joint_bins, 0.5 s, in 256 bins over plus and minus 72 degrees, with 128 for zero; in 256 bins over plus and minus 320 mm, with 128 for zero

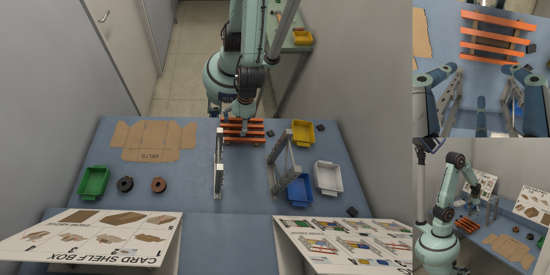R joints -3 5 130 -1 35 -65, 328 15 174, 0 0 -100, 36 93 0, 88, tips 0 -57 147, 43 25 147, -43 25 147. Torso joints 249. Base. Camera 803 -94 842, -52 -4 -86, -4 100 -2

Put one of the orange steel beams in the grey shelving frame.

120 151 133 124 101 154 87 128 135 128 122 125 128 134 125 128 128 128 128 128
